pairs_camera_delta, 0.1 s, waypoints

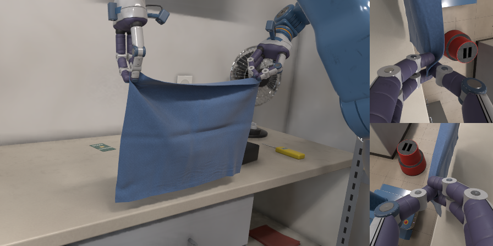R 191 -121 922, -48 74 -46, -82 -19 54, 0, tips 0 -1 142, 12 3 145, -12 9 147. L -100 -96 695, 5 100 4, 46 2 -89, 0, tips 0 3 145, 12 -4 147, -12 -4 147. Camera 372, 8 -97 -21

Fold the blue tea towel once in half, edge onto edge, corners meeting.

R: position x=+2 y=+0 z=+0 rotation rx=+0.1 ry=+0.0 rz=-0.2 thumb thumb_x=+0 thumb_y=+5 thumb_z=-3 index index_x=+0 index_y=-6 index_z=-3 middle middle_x=+0 middle_y=-9 middle_z=-4 | L: position x=+2 y=+0 z=+0 rotation rx=+0.6 ry=-0.1 rz=+0.0 thumb thumb_x=+0 thumb_y=-23 thumb_z=-14 index index_x=+0 index_y=+20 index_z=-11 middle middle_x=+0 middle_y=+19 middle_z=-10
